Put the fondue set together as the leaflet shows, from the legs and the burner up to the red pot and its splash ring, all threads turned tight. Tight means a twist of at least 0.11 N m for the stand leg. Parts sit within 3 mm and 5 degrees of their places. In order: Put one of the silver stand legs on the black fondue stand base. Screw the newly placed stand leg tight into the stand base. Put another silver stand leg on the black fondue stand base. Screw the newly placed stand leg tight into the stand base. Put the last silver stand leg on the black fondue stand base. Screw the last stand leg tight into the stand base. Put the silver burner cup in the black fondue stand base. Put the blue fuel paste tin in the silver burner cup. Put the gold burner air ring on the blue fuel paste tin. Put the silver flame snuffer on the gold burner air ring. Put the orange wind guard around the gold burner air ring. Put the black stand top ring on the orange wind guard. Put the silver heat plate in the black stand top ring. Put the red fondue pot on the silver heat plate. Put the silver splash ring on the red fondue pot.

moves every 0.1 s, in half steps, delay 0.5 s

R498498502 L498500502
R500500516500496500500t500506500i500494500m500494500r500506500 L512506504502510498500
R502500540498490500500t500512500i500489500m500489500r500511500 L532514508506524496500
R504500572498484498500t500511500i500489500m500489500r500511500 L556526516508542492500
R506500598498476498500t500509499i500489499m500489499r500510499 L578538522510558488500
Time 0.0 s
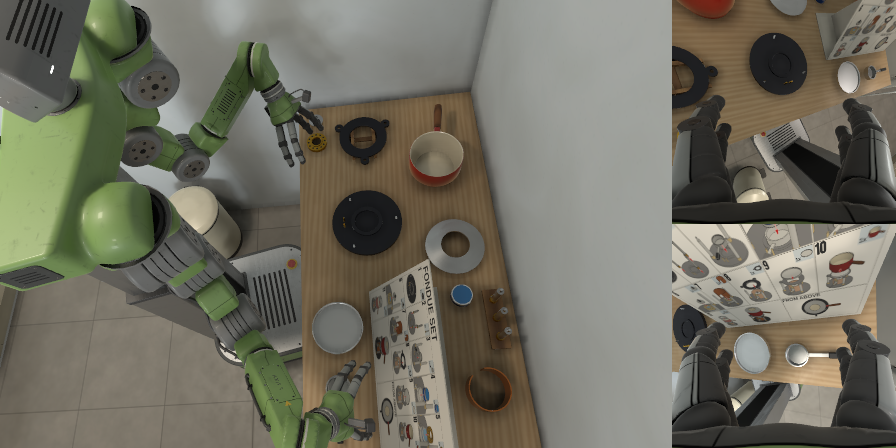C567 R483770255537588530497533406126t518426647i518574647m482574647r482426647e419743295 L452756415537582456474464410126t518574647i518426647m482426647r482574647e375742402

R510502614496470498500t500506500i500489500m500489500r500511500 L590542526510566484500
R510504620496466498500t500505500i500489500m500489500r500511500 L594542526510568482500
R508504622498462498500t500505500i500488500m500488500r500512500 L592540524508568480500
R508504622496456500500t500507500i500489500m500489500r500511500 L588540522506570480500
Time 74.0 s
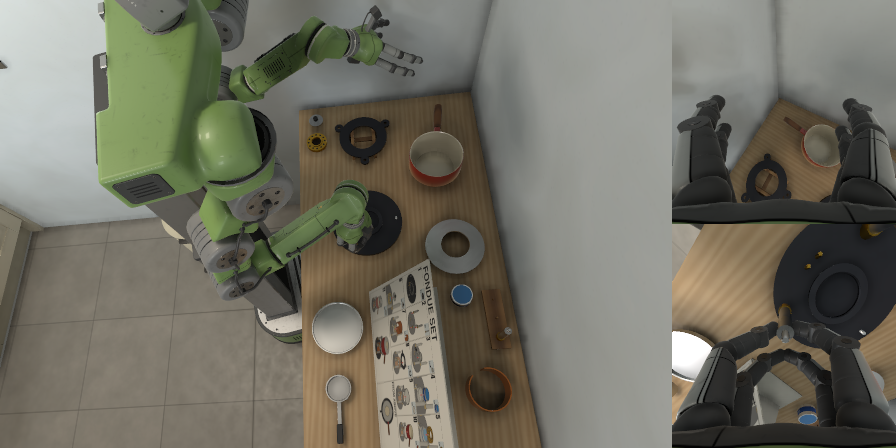C567 R481795359499600500571500570010t518489646i518515645m482504645r482495645e416736321 L515720458572558539548500412126t518574647i518426647m482426647r482574647e402720436

Rt500499499i500502499m500501499r500499499
Rt500495500i500506500m500507500r500493500
Rt500493500i500507501m500512501r500489501
Ri500504501r500489501
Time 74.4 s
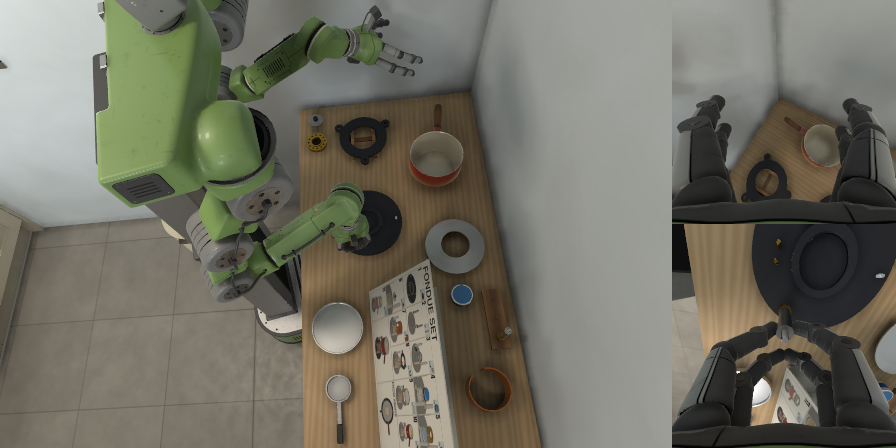C567 R480795358500600501597500526013t518487646i518516646m482506646r482494645e414735319 L515720458572558539548500412126t518574647i518426647m482426647r482574647e402720436

R500500500500502500500t500499500i500501501m500508501r500493501
R500500500500494500500i500498501r500496501
R506498502500452500500
R512498506500408500500i500498500
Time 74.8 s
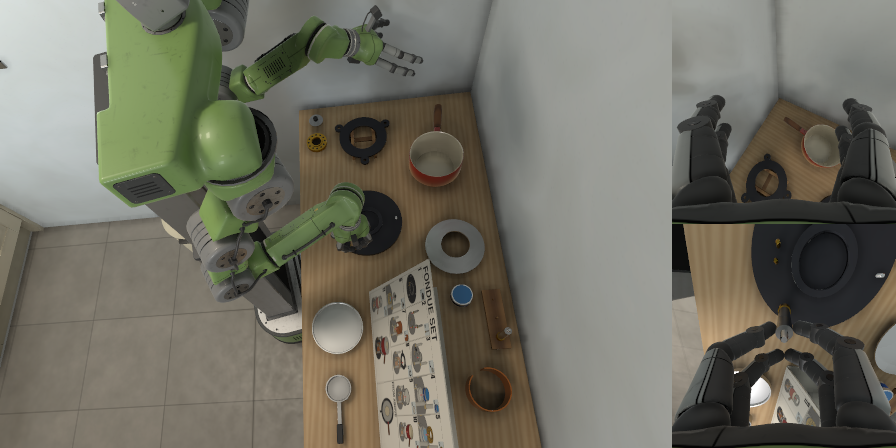C567 R480795358499600500597500526019t518484646i518519645m482509645r482491645e414735320 L515721458572558539548500412126t518574647i518426647m482426647r482574647e402720436

R516500510500388498500
R512500514500384500500
R510498516500384500500
R506500516500384500500
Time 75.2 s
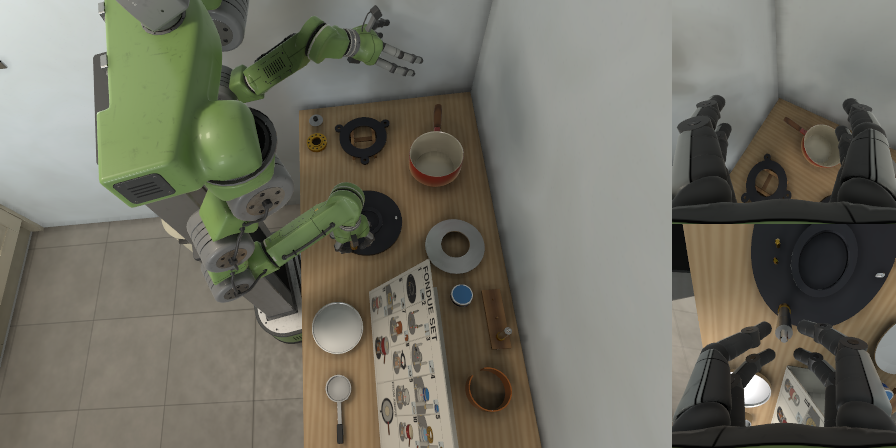C567 R480795358500600500596500527027t518479646i518523647m482520646r482481646e414736320 L515721458572558539548500412126t518574647i518426647m482426647r482574647e402720436

R502500516500384500500
R498500518500384500500
R494500518500384500500
R490498516500384500500
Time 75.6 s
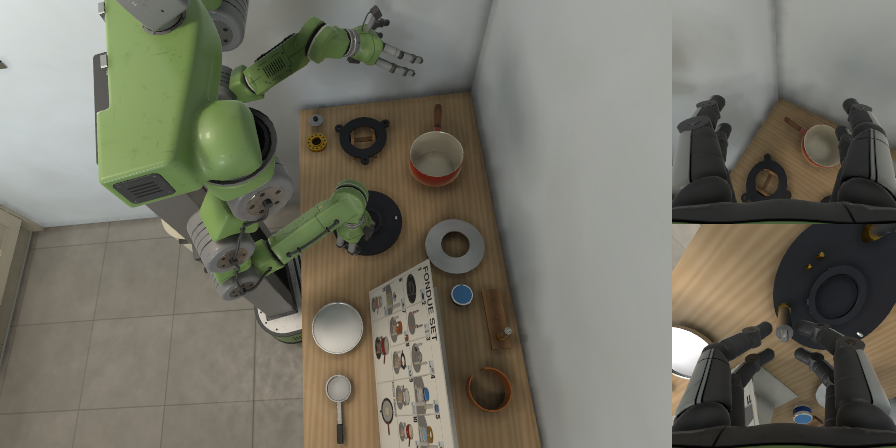C567 R483795360500600500551500586025t518480646i518521647m482520646r482480647e417736321 L515721458572558539548500412126t518574647i518426647m482426647r482574647e402720436

R488498512500384500500
R484500508500386500500
R484500508502386500500
R482500504502384500500
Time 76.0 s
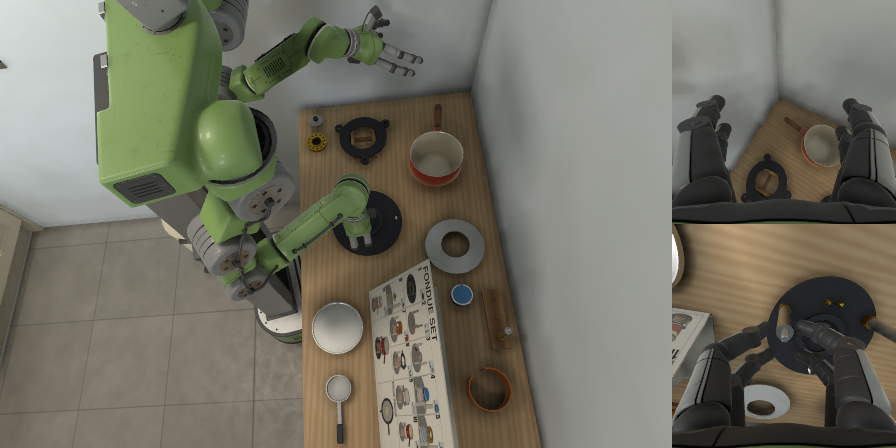C567 R483795364500600500467500595025t518480646i518521647m482520646r482480647e420737320 L515721458572558539548500412126t518574647i518426647m482426647r482574647e402720436

R482500498500384500500
R482500494500384500500
R484498492500384500500
R486500488500384500500
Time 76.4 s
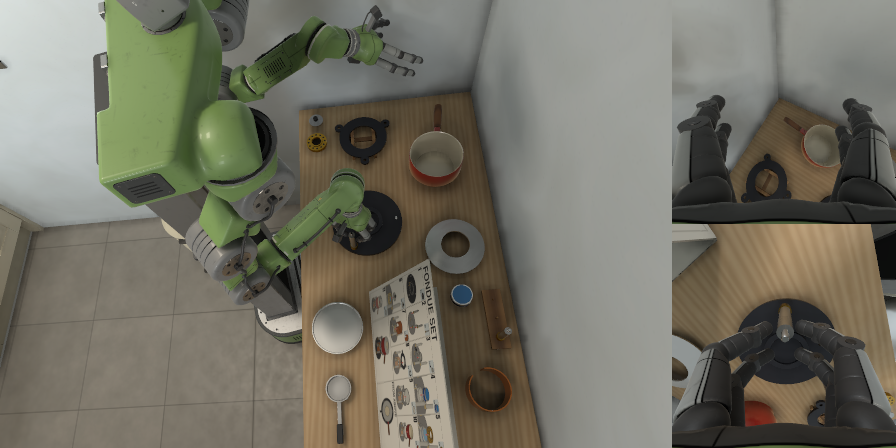C567 R481795367500600499407500536025t518480646i518521647m482520646r482480647e422735318 L515721458572558539548500412126t518574647i518426647m482426647r482574647e402720436

R488500486500384500500
R492500484500386500500
R496498484500386500500e482494500
R500500482500384500500
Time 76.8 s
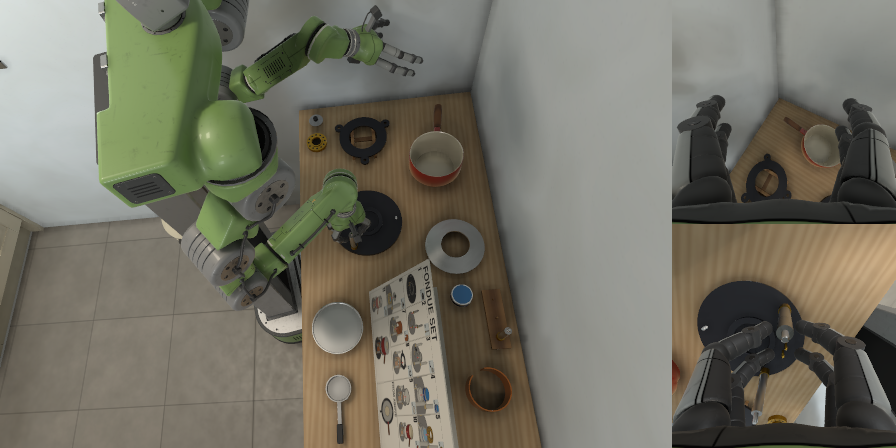C567 R477795367500600500412500452025t518480646i518521647m482520646r482480647e421733314 L515721458572558539548500412126t518574647i518426647m482426647r482574647e402720436

R504500482500384500500
R508498484500384500500
R510500486500384500500
R512500488500390500500t500501501i500497500m500498500r500503500
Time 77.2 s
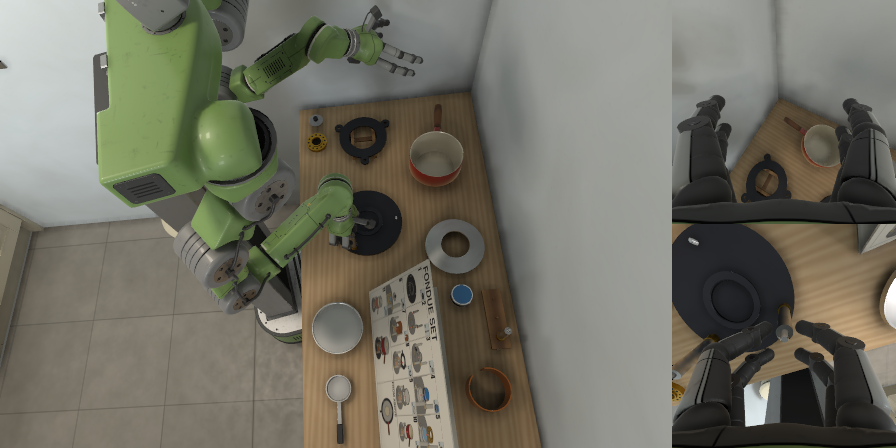C567 R474795364500600500479500402025t518480646i518521647m482520646r482480647e418730312 L515721458572558539548500412126t518574647i518426647m482426647r482574647e402720436

R510500494500430500500t500504501i500495500m500496500r500505500
Ri500495500m500496500e498512502
Rt500506500i500495500m500496500r500505500
Rt500506500i500495500m500496500r500505500
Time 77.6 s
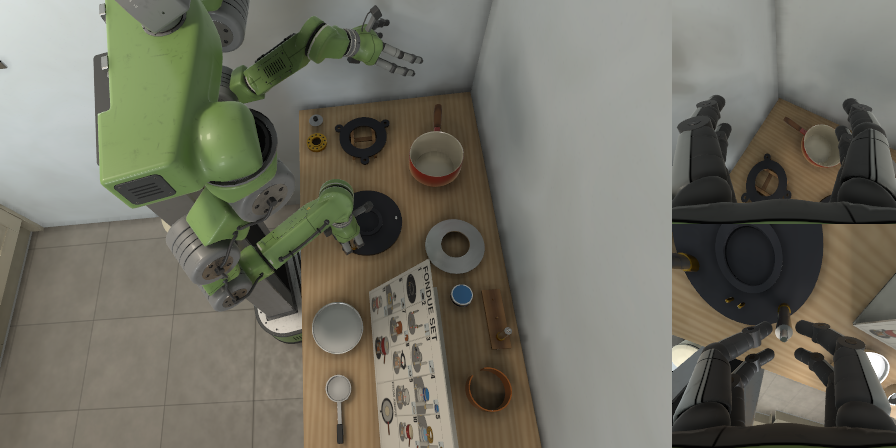C567 R475795360500600500561500421025t518480646i518521647m482520646r482480647e414728314 L515721458572558539548500412126t518574647i518426647m482426647r482574647e403721436

R498500500500500500500t500503500i500499500m500496500r500505500
Rt500500499m500496500r500505500
Rm500496500r500505500
Rm500496500r500505500
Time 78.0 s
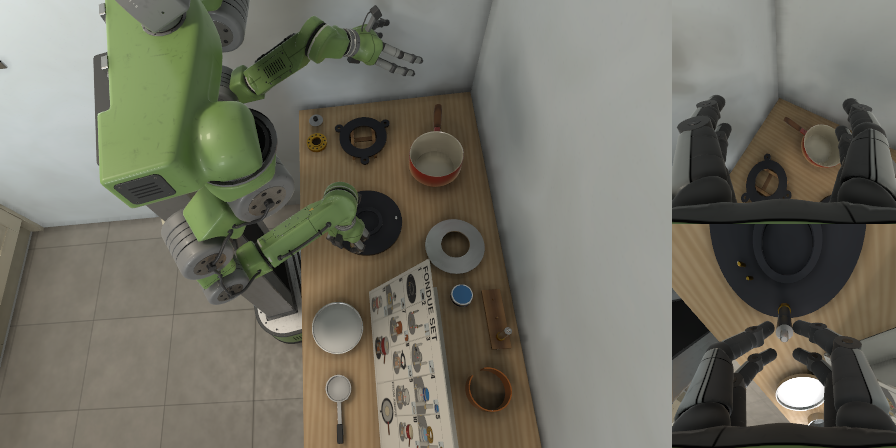C567 R477795359500600500592500462018t518483647i518517647m482517646r482484647e413728317 L515721458572558539548500412126t518574647i518426647m482426647r482574647e403721436

Rm500495500r500505500
Rm500495500r500504500
Rm500495500
Rt500506498i500490496m500492496r500509496
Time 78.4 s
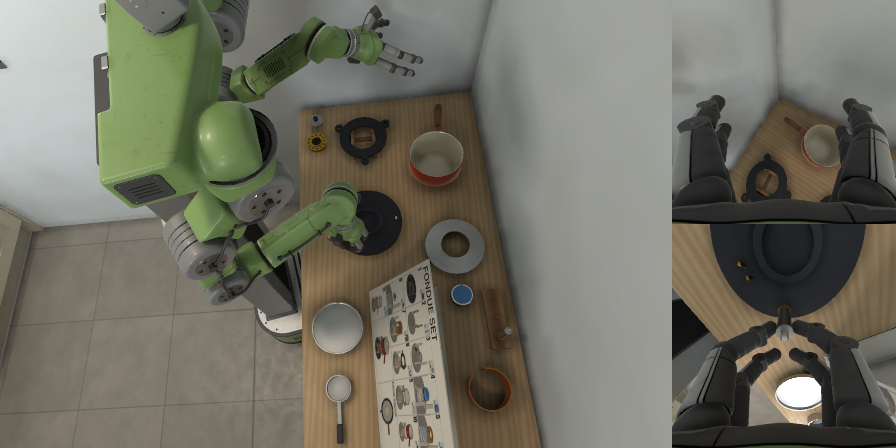C567 R477795359500600500593500462015t518485647i518517647m482513646r482489647e413728316 L515721458572558539548500412126t518574647i518426647m482426647r482574647e403721436

Rt500518492i500473487m500476486r500525485
Rt500528485i500460475m500464473r500538471
Rt501530482i500457470m500461469r500541467
R500498500i500457471
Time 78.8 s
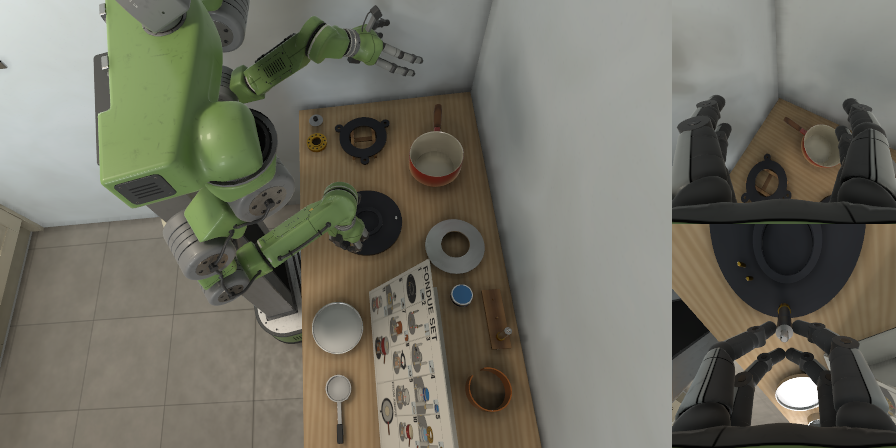C567 R477795359500600500592500462016t518485647i518517647m482508647r482494647e413728316 L515721458572558539548500412126t518574647i518426647m482426647r482574647e403721436

hold
Rm500462471
hold
hold
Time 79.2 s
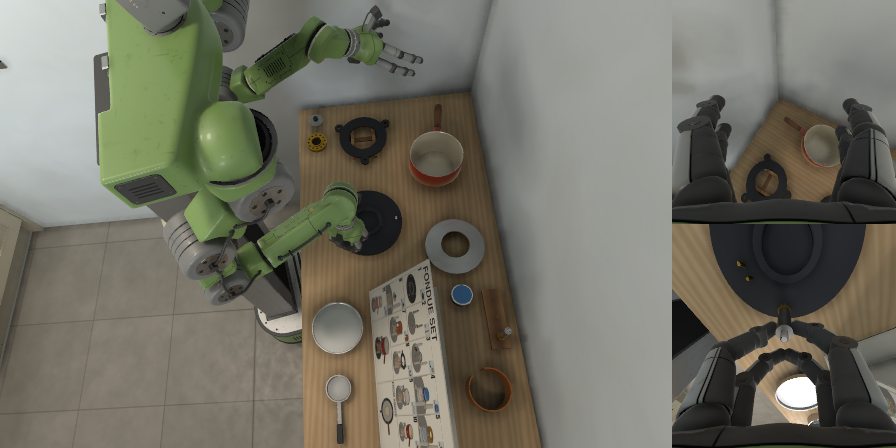C567 R477795359500600500592500462011t518487646i518514646m482505645r482496646e413728316 L515721458572558539548500412126t518574647i518426647m482426647r482574647e403721436

R494498504500548500500
R488498510500598500500
R488498514500616500500
R492498516500616500500
R496498518500618500500
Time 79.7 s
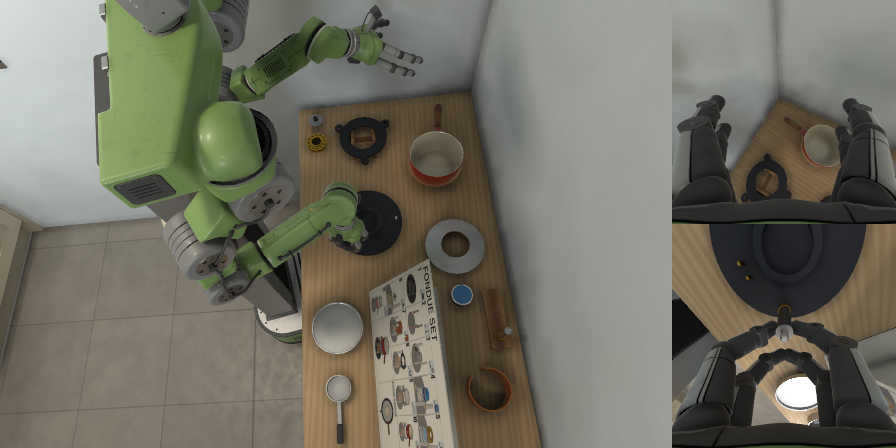C567 R477795359500600500593500462011t519488646i518514646m482505645r482496646e413728316 L515721458572558539548500412126t518574647i518426647m482426647r482574647e403721436

R500498518500618500500
R502498518500616498500
R506498518500616498500
R512498516500618500500
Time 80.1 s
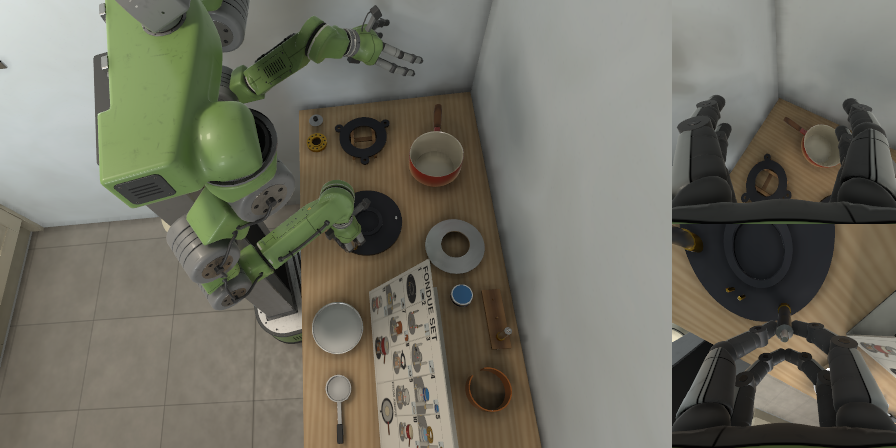C567 R475795360500600500558500418011t519488646i518514646m482505645r482496646e414729314 L515720458572558539548500412126t518574647i518426647m482426647r482574647e403721436

R514498512500618500500
R516498510500616500500
R518498506500618500500
R518498502500618500500
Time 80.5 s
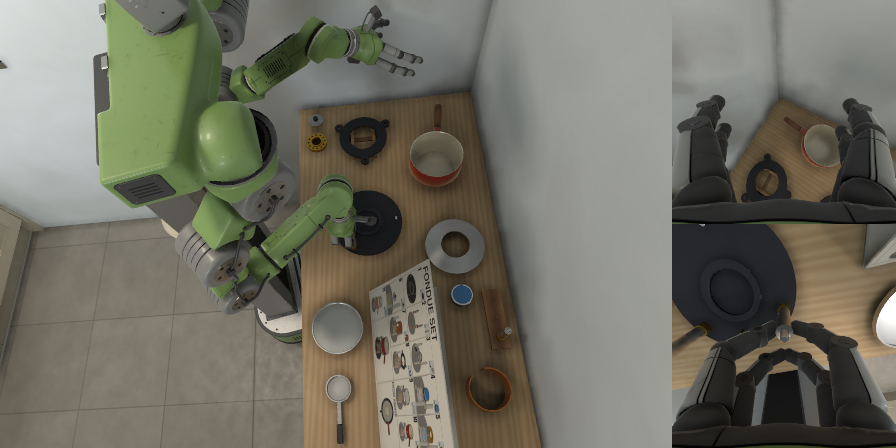C567 R474795364500600500475500403011t519488646i518514646m482505645r482496646e418732312 L515721458572558539548500412126t518574647i518426647m482426647r482574647e403721436

R518498498500616498500
R518498494498616500500
R516498490498616500500t499529483i501457471
R512498488500616500500i501457471
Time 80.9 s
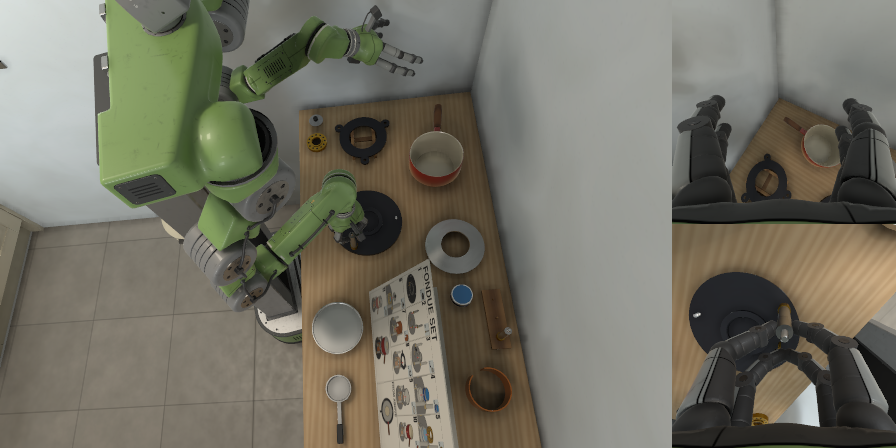C567 R477795367500600500410500457011t519488646i518514646m482505645r482496646e421735315 L515721458572558539548500412126t518574647i518426647m482426647r482574647e403721436

R510498484500616500500i502457471
R508498482500616500500i502457471
R504498482498616500500i502457471
R500498482498618500500i502457471
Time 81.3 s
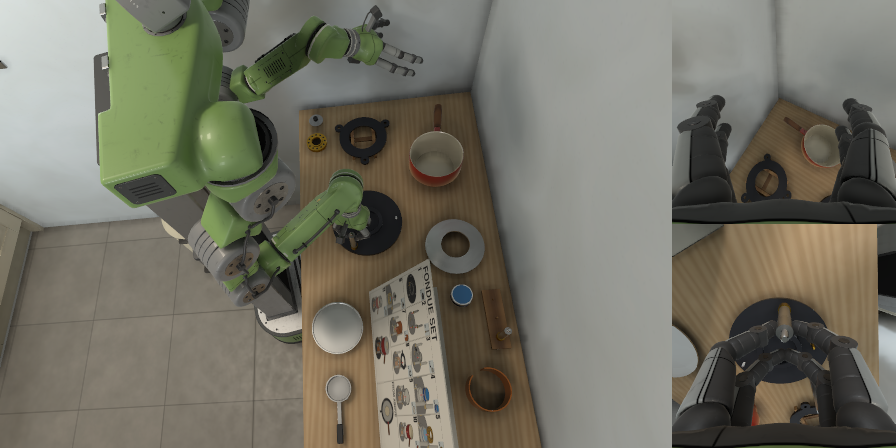C567 R481795367500600500409500542011t519488646i518514646m482505645r482496646e422737318 L515721458572558539548500412126t518574647i518426647m482426647r482574647e403721436

R496498482500618500500i502457471
R492498484500616500500i502457471
R488498486500616500500i502457471
R486498490500616500500i502457471
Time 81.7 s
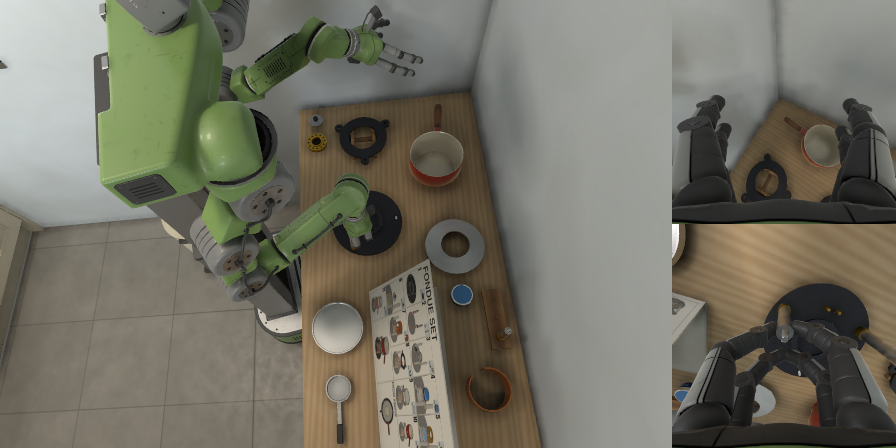C567 R483795363500600500484500599010t518488646i518514646m482505645r482496646e419738321 L515721458572558539548500412126t518574647i518426647m482426647r482574647e403721436

R484498492500608500500t500523488i501466481m500469480r500532478
R490498496500568502500t500508496i501487495m500488494r500512494
R496498500500526502500t500499500i500500501m500501500r500499500
Rt500499500i500501500
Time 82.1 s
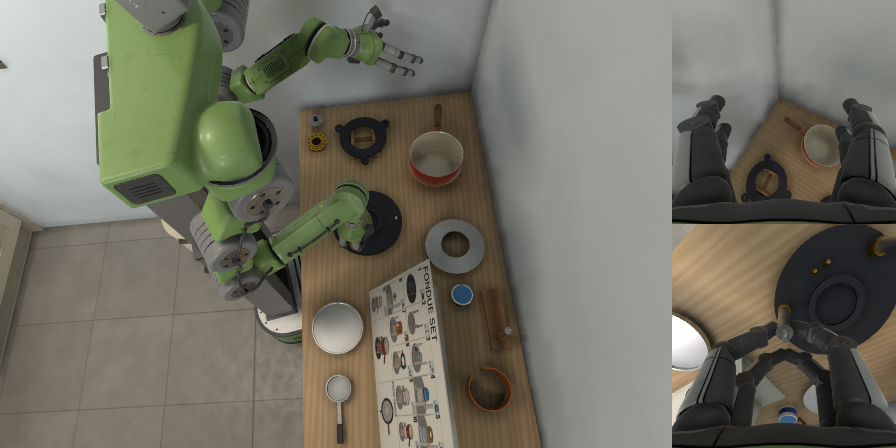C567 R482795360500600500557500582010t518488646i518514646m482505645r482496646e416737321 L515721458572558539548500412126t518574647i518426647m482426647r482574647e403721436

Rt500499500i500502500m500501500r500499500
Rt500499499i500502499m500501499r500499499
Rt500495500i500505499m500507500r500494500
R500500500t500493500i500506499m500511500r500487500
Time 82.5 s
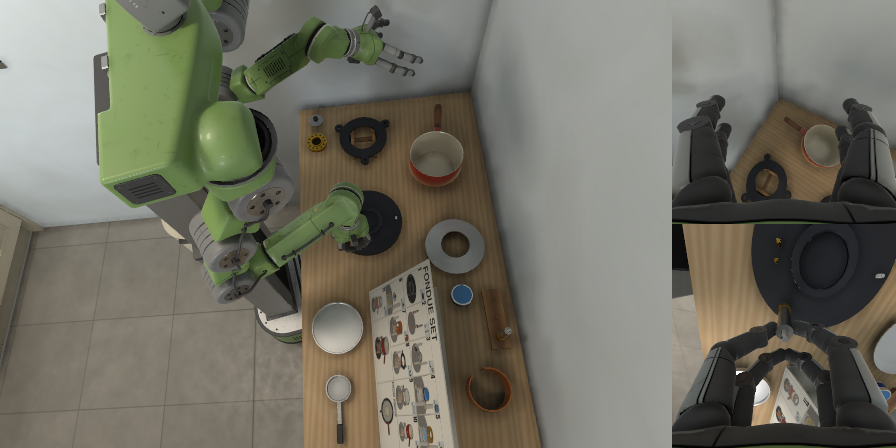C567 R480795358500600500597500524011t518487646i518515646m482506645r482496646e414736319 L515721458572558539548500412126t518574647i518426647m482426647r482574647e403721436

Ri500504500m500510501
Rt501499500i500500501m500507501r500491500
R502500500500492500500
R506500502500456500500
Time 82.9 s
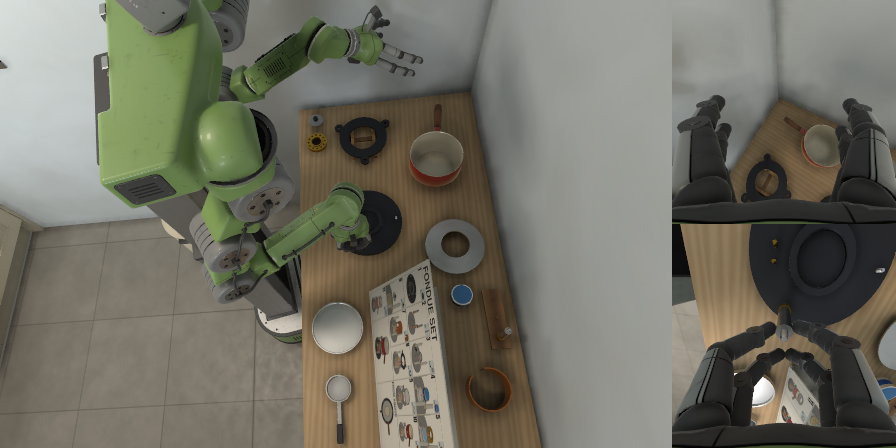C567 R479795358500600500598500522017t518484646i518517647m482509645r482493646e414737319 L515721458572558539548500412126t518574647i518426647m482426647r482574647e403721436

R512500504500416500500
R514500508500396500500
R512500510500394500500
R510498512500394500500
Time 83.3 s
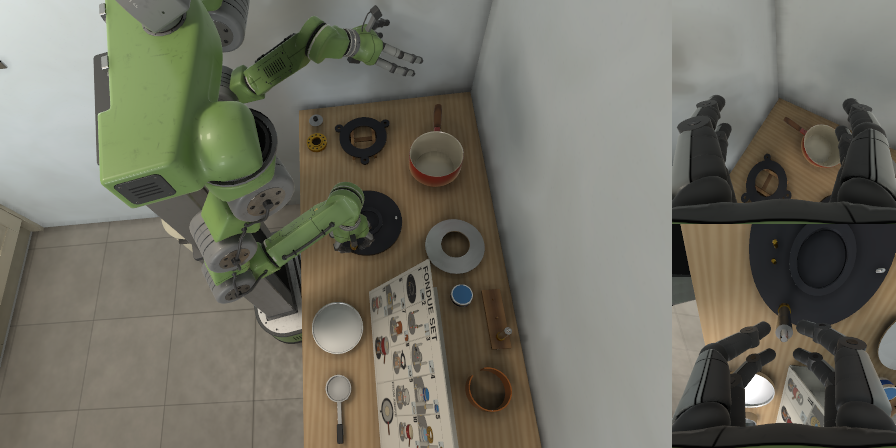C567 R480795358499600500597500522027t518478646i518521647m482519646r482481646e414737319 L515721458572558539548500412126t518574647i518426647m482426647r482574647e403721436

R508498514500392500500
R504500516500392500500
R500500518500394500500
R496500516502394500500
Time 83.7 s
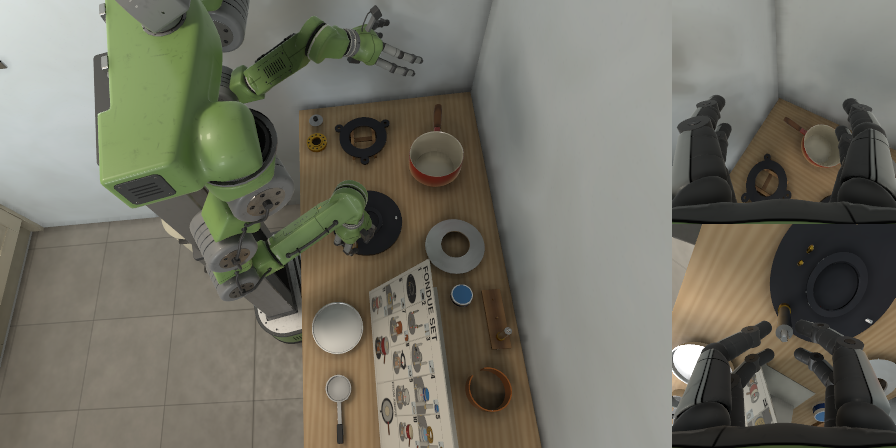C567 R482795360500600500567500575025t519479646i518520647m482520646r482480646e416737321 L515721458572558539548500412126t518574647i518426647m482426647r482574647e403721436

R494500516502392500500
R492498514500392500500
R488498512500394500500
R486500510500394500500
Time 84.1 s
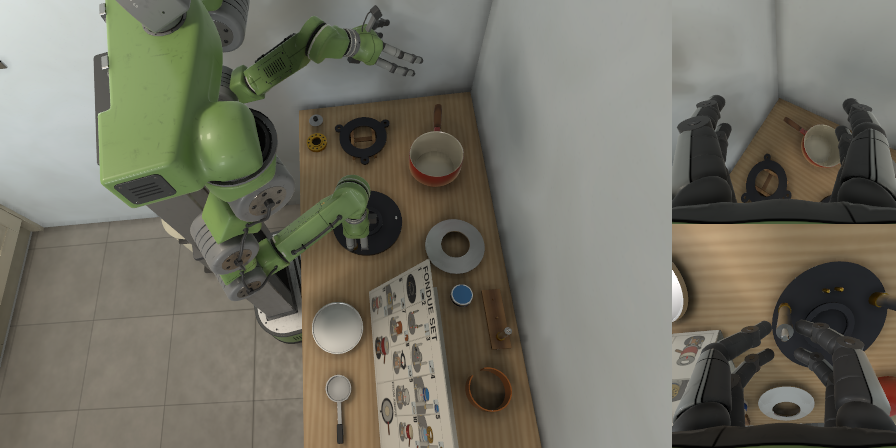C567 R483795363500600499493501600025t519479646i518520647m482520646r482480646e419738321 L515721458572558539548500412126t518574647i518426647m482426647r482574647e403721436

R484500506500394500500
R484500502500394500500
R484500500500400500500t500501500i500496499m500498500r500502500
R490500500500438500500t500504500i500494499m500495500r500504500
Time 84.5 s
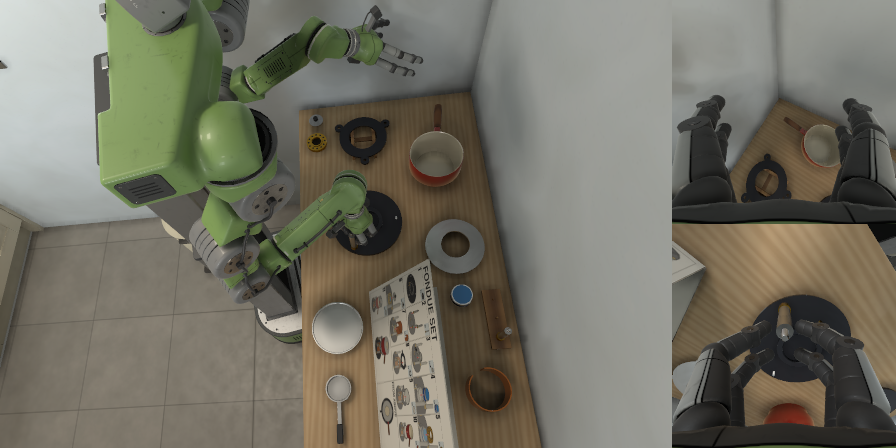C567 R482795366500600500423500564025t519479646i518520647m482520646r482480646e422737319 L515721458572558539548500412126t518574647i518426647m482426647r482574647e403721436

R496500500500478500500
Rt500504500i500495500m500495500r500504500
Rt500504500i500501500m500495500r500504500
Rm500495500r500504500
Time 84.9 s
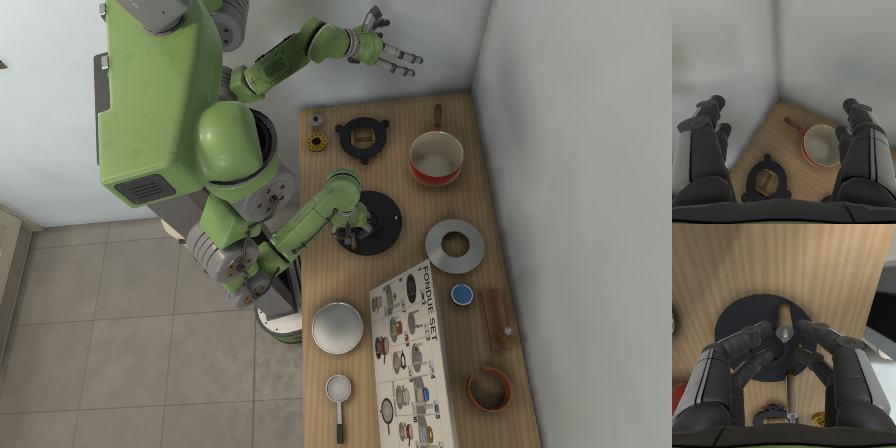C567 R479795367500600499400500490025t519479646i518520647m482520646r482480646e422736316 L515721458572558539548500412126t518574647i518426647m482426647r482574647e403721436

Rt500504500m500495500r500504500
Rt500498500m500495500r500504500
Rm500495500r500504500
Rm500495500r500504500
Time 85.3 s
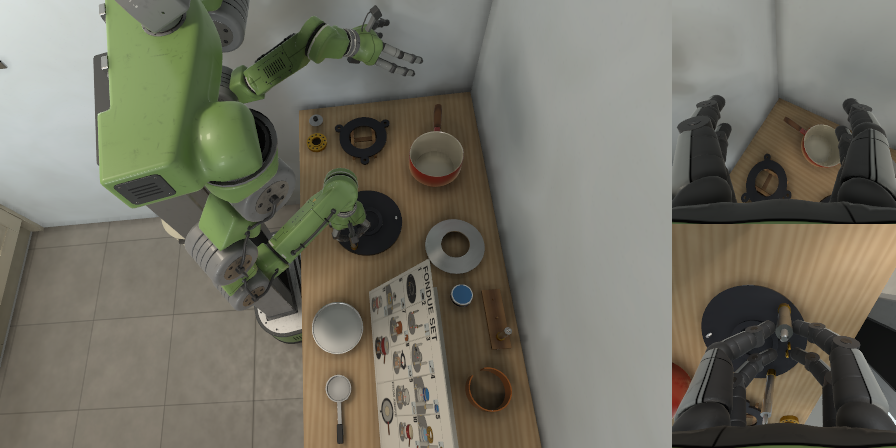C567 R478795367500600499404500472016t519484646i518516647m482515646r482484646e422735315 L515721458572558539548500412126t518574647i518426647m482426647r482574647e403721436

Rm500496500r500504500
Rr500504500
Rr500505500
Rt500511496i500483494m500483491r500516492
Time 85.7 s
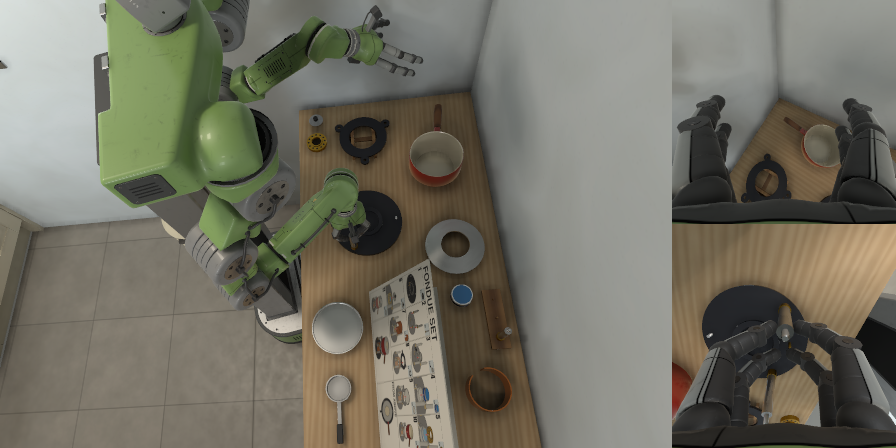C567 R478795367500600499404500472017t519485646i518518647m482509647r482489646e422735315 L515721458572558539548500412126t518574647i518426647m482426647r482574647e403721436

Rt500502500i500498500m500498499r500503499
Rt500499501i500499500m500497499r500502499
Rt500511495i500482492m500480489r500520490
Rt500523488i500466481m500465476r500535477
Rt500529483i500458472m500458466r500542467
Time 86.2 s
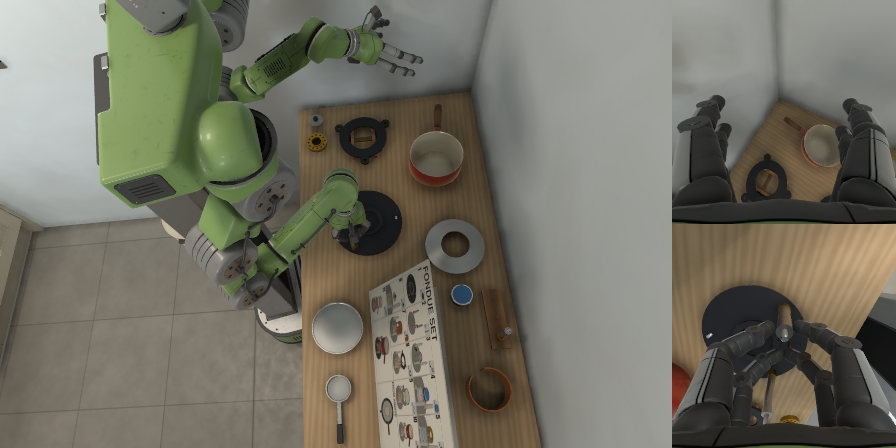C567 R478795367500600499404500472019t519483646i518518647m482506647r482492647e422735315 L515721458572558539548500412126t518574647i518426647m482426647r482574647e403721436

Ri500460473
Ri500460473
hold
Rr500541468
R502498500500508500500
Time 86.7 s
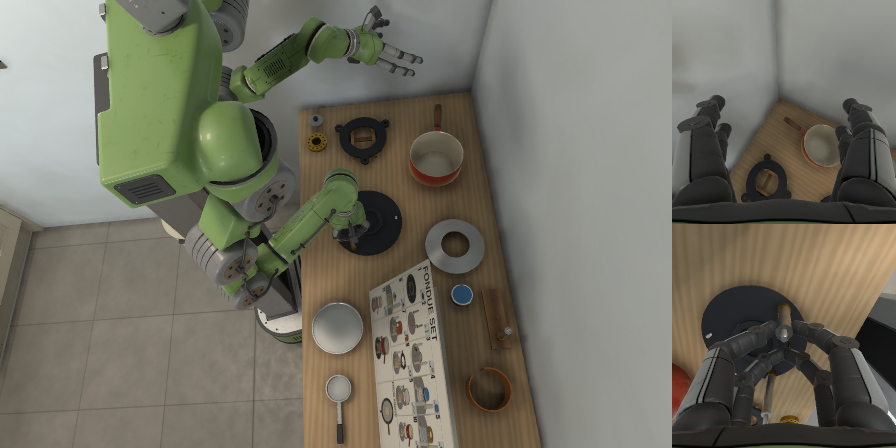C567 R478795367500600499404500472011t519487645i518514646m482504646r482495646e422735315 L515721458572558539548500412126t518574647i518426647m482426647r482574647e403721436

R508498500500548500500
R514498500500590500500
R518498498500610500500
R518498494500614500500
R514498490500614500500
R512498488500610500500
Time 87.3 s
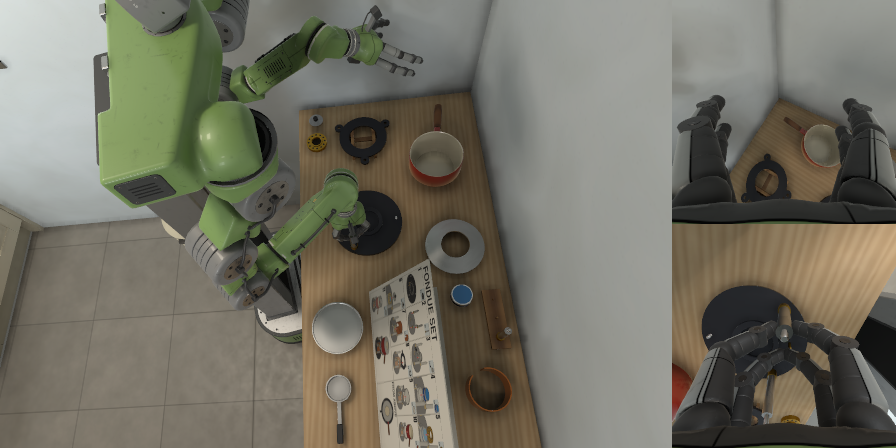C567 R478795367500600500403500475011t519488645i518514646m482504646r482495646e422735315 L515721458572558539548500412126t518574647i518426647m482426647r482574647e403721436

R508498488498594500500
R506498488498576500500
R504498490500568500500
R502498490500566500500
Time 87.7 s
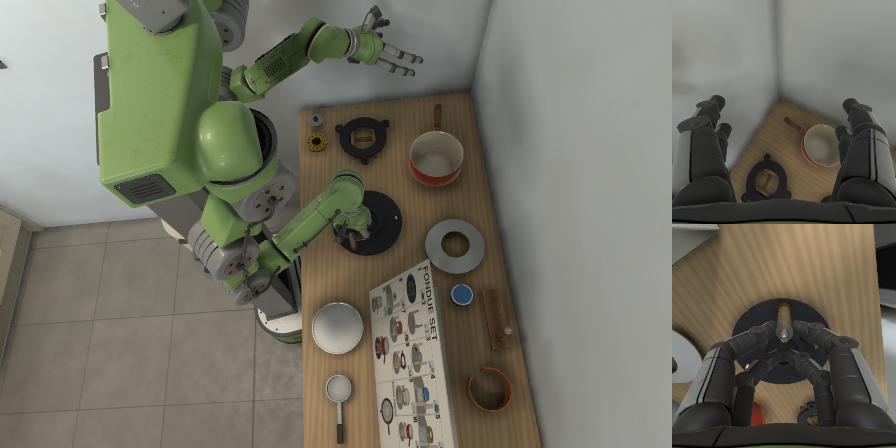C567 R481795367500600500412500547011t519488645i518514646m482504646r482495646e422737318 L515721458572558539548500412126t518574647i518426647m482426647r482574647e403721436

R500498488498568500500
R498498490498566500500
R498498490500566500500
R496498490500568500500
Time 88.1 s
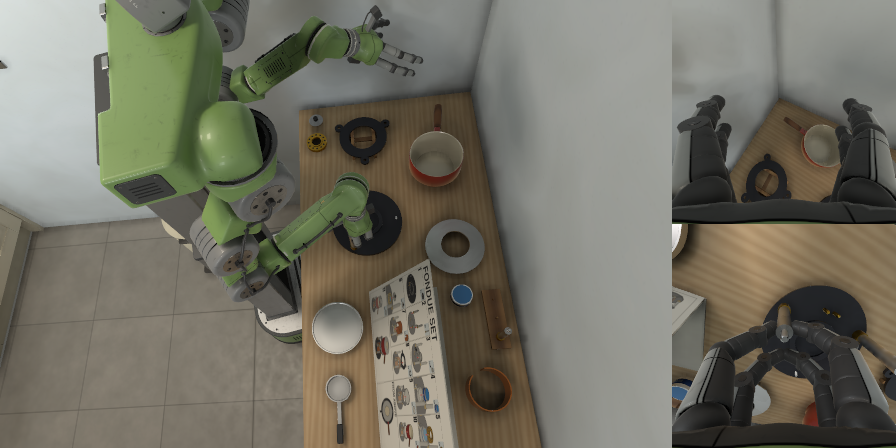C567 R483795364499600500464500593011t519488645i518514646m482504646r482495646e420738320 L515721458572558539548500412126t518574647i518426647m482426647r482574647e403721436

R496498490500568500500
R494498492500562500500
R496498494500540500500
hold
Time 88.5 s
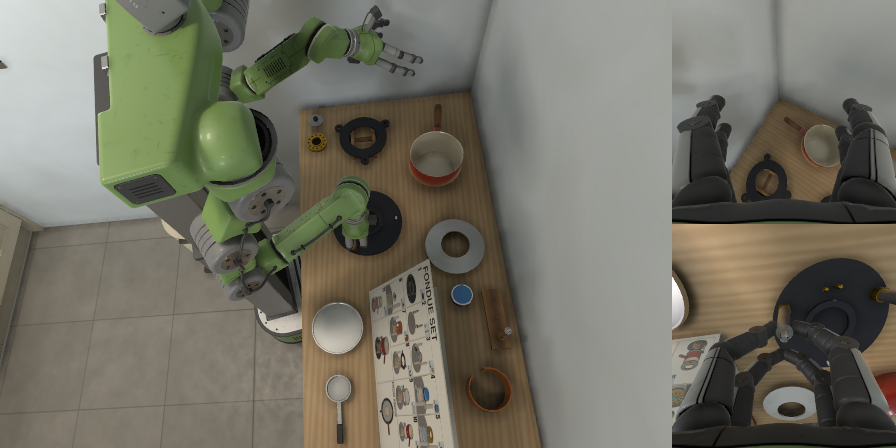C567 R483795362500600500514500599011t519488645i518514646m482504646r482495646e419738321 L515721458572558539548500412126t518574647i518426647m482426647r482574647e403721436

hold
hold
R500500498
hold
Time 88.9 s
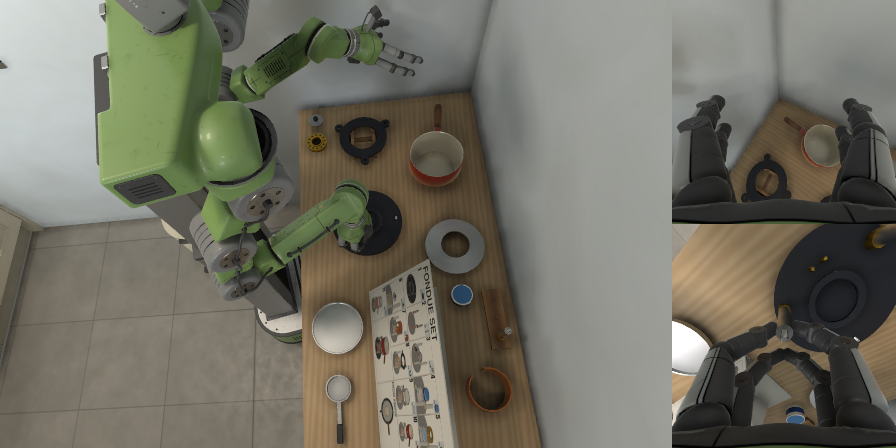C567 R482795360500600500559500581011t518487645i518514646m482504646r482495646e416737321 L515721458572558539548500412126t518574647i518426647m482426647r482574647e403721436

hold
hold
Rt501523487i500464478m500463473r500536474
Rt500510495i500483493m500483491r500517491
